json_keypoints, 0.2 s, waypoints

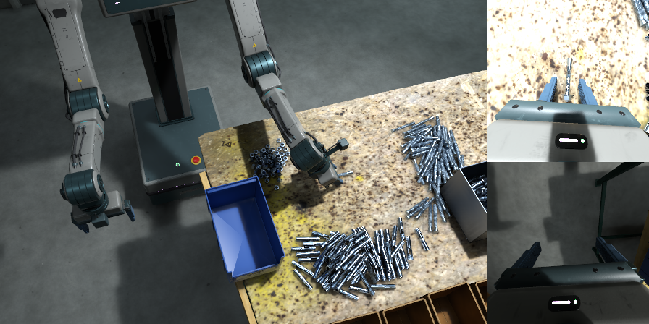R 724 -240 964, 0 0 -100, 0 100 0, 110. L 714 419 879, -1 57 -82, 100 1 0, 42. Camera 1210 -16 1999, -48 14 -87, 27 96 0
{"right": {"points": [724.4, -239.8, 1084.5, 724.2, -305.0, 964.5, 724.2, -175.0, 964.4]}, "left": {"points": [714.9, 350.7, 977.7, 745.5, 419.2, 879.0, 683.0, 418.8, 879.1]}}

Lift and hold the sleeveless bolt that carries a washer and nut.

{"right": {"points": [724.4, -239.6, 1084.4, 724.2, -304.8, 964.5, 724.3, -174.8, 964.3]}, "left": {"points": [714.2, 351.3, 974.9, 745.1, 419.7, 876.2, 682.6, 419.3, 876.2]}}
